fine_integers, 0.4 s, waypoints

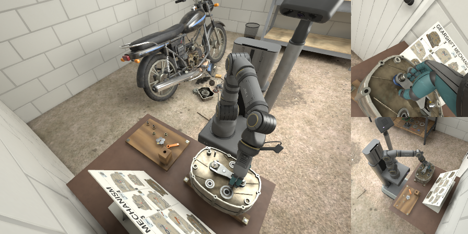R 402 192 116, 0 0 -100, 100 1 0, 33, tips 13 16 104, 17 62 105, 3 62 105. Base. Camera 700 189 695, -52 -44 -73, -60 79 -6
40151,19208,11612,-22104,-22295,36,3339,1277,1631,10446,1728,6236,10498,317,6225,10518,0,0,0

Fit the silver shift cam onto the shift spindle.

40123,19196,11952,-22106,-22297,32,3573,1290,1325,10447,1727,6473,10496,319,6530,10517,-11,-7,-1
